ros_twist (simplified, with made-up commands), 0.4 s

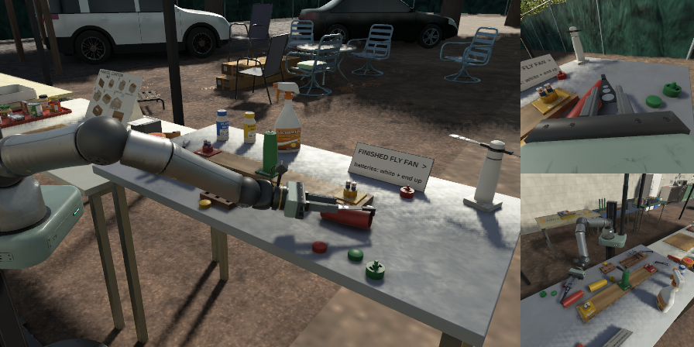R 872 -35 79, 99 -6 -14, -6 -100 -2, 29. Base. Camera 684 -920 566, 1 91 -41, 100 -1 0

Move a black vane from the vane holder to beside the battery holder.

twist: {linear: {x: 0.003, y: -0.002, z: 0.053}, angular: {x: 0.00, y: 0.08, z: 0.00}}
gripper: {position: 0.023}
cmd_vel: {linear: {x: 0.000, y: 0.000}, angular: {z: 0.000}}
